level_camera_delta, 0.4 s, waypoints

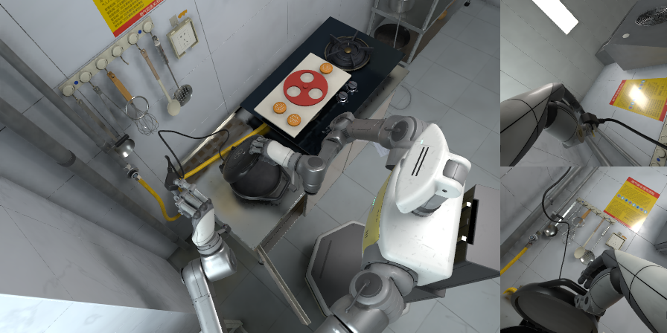R -94 1110 572, -61 70 38, -59 -71 37, 21, tips 16 34 133, 24 72 135, 6 72 135, -11 72 131. L -261 729 295, -73 -33 60, -51 85 -15, 3, tips 18 -43 131, 17 -76 134, 7 -49 68, -11 -46 60. Base. Camera 1953, -10 90 42, 99 11 0

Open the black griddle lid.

R429456544496500494498t500503500i500500500m500500500 L501499500500500500497t499465480i511560461m500501500r500500500 B500500500
